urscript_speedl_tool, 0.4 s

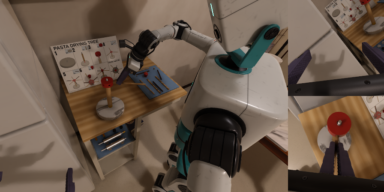R -84 481 561, -48 88 0, -1 0 100, 8. L -221 399 96, -38 33 87, 88 43 21, 128. Base. Camera 716, 6 72 69, 100 -9 0

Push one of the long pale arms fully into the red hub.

speedl(in_tool([0.018, 0.002, 0.010, 0.00, 0.00, 0.00]), a=5) # right
rq_move(255) # right
speedl(in_tool([0.000, 0.000, 0.000, 0.00, 0.00, 0.00]), a=5) # left
rq_move(0) # left
set_base([0.000, 0.000, 0.000])
